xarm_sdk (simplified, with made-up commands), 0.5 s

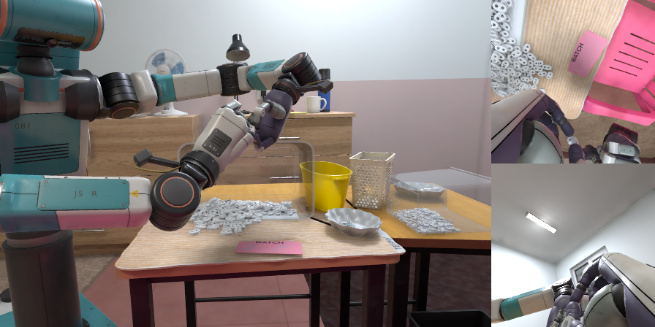R 536 212 249, -54 84 5, 50 28 82, 0, tips 18 41 103, 21 52 102, 7 33 73, -8 29 66, -17 31 59. L 555 247 233, 13 -99 -7, 27 -3 96, 0, tips 18 -34 104, 18 -61 105, 7 -34 82, -8 -30 74, -18 -31 66. Camera 1015 -254 285, -68 71 -17, 73 69 -2
right.set_servo_cartesian([535.7, 212.0, 249.1, 86.5, -35.0, -145.4])
right.set_gripper_position(0)
right.move_thumb(17.6, 40.9, 103.4)
right.move_index(20.5, 52.3, 101.7)
right.move_middle(7.0, 32.6, 72.7)
right.move_ring(-7.7, 29.2, 65.6)
right.move_little(-17.3, 30.6, 59.0)
left.set_servo_cartesian([555.4, 247.5, 233.3, 94.0, 15.5, 8.5])
left.set_gripper_position(0)
left.move_thumb(17.7, -34.0, 104.4)
left.move_index(18.4, -61.1, 104.7)
left.move_middle(6.8, -34.0, 82.0)
left.move_ring(-8.1, -29.9, 73.8)
left.move_little(-17.5, -31.2, 66.0)

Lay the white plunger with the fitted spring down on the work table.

right.set_servo_cartesian([545.4, 226.4, 256.6, 84.0, -47.7, -140.0])
right.set_gripper_position(1)
right.move_thumb(18.6, 44.6, 101.3)
right.move_index(20.8, 49.6, 100.1)
right.move_middle(6.9, 32.8, 73.3)
right.move_ring(-8.6, 29.6, 64.6)
right.move_little(-16.2, 30.8, 59.7)
left.set_servo_cartesian([556.7, 252.9, 238.8, 93.2, 35.4, 13.1])
left.move_thumb(17.6, -35.9, 103.4)
left.move_index(18.4, -59.0, 103.7)
left.move_middle(6.8, -34.2, 82.3)
left.move_ring(-8.2, -29.7, 72.6)
left.move_little(-17.0, -31.6, 66.2)
